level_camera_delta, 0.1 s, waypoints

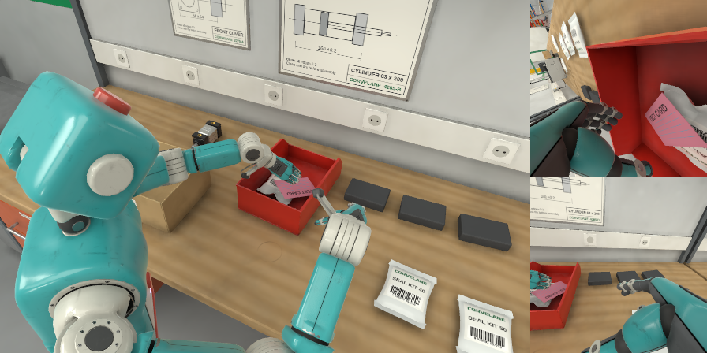R 129 498 455, -34 71 62, 88 0 47, 63, tips 10 -8 81, 16 69 82, 4 70 83, -6 27 43, -14 26 39. L 53 659 753, 27 71 65, -77 -25 59, 50, tips 10 -1 82, 13 -61 83, 3 -61 83, -8 -61 80, -18 -61 71. Camera 777, 0 66 75, 100 1 0

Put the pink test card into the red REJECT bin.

R500500499500500499499t500500500i500500500m500500500r500500500l500500500 L498484499500500500501t500502500i501499500m500498500r500498500l499497499
